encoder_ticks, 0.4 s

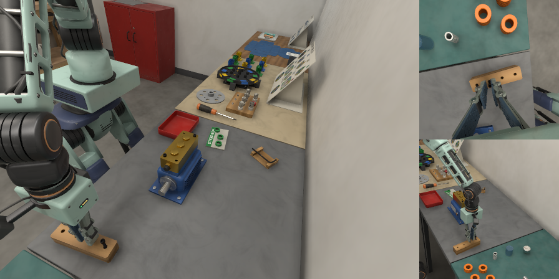R joints 46 43 -6 95 6 42 -149, 366 -407 68, 0 1 -100, -100 -7 0, 13. Torso joints 389. Base. Camera 651 -516 541, -22 73 -64, 92 37 10
2576,2537,1985,3131,2113,2531,352,13,389,0,0,2048

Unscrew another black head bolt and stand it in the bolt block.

2517,2459,1964,3184,2121,2558,462,13,389,0,0,2048
